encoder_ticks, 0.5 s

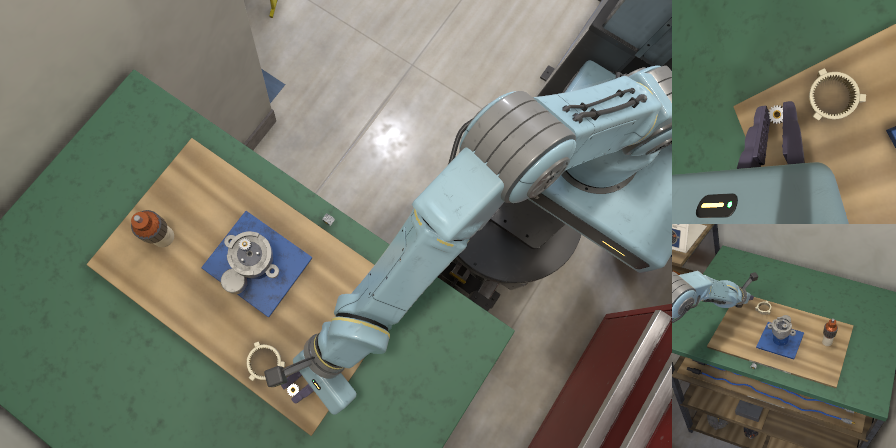R joints 28 50 16 91 44 -11 131, 737 -206 62, 71 -18 -68, -26 -97 -1, 16. Torso joints 517. Base. Camera 660 -175 975, -19 -14 -97, -59 81 0
2365,2614,2233,3089,2552,1922,3542,16,517,0,0,2048

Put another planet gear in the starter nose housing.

2520,2532,2283,3109,2466,2067,3448,0,517,0,0,2048
